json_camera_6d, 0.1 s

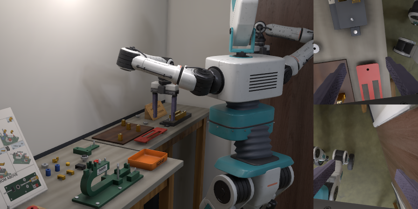R 519 -144 2253, -3 97 24, 82 -12 56, 128. L 35 59 2089, -3 97 25, 88 14 -44, 85. Base. Camera 632, 2 -97 -24
{"right": {"position": [0.519, -0.144, 2.253], "rotation": [-0.571, -0.212, 0.793, 0.820, -0.117, 0.560], "gripper": 0.128}, "left": {"position": [0.035, 0.059, 2.089], "rotation": [0.466, -0.213, 0.859, 0.885, 0.142, -0.444], "gripper": 0.085}, "base": [0.000, 0.000, 0.000]}

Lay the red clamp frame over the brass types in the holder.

{"right": {"position": [0.519, -0.144, 2.252], "rotation": [-0.571, -0.212, 0.793, 0.820, -0.119, 0.559], "gripper": 0.128}, "left": {"position": [0.008, 0.071, 2.038], "rotation": [0.466, -0.203, 0.861, 0.884, 0.139, -0.445], "gripper": 0.085}, "base": [0.000, 0.000, 0.000]}
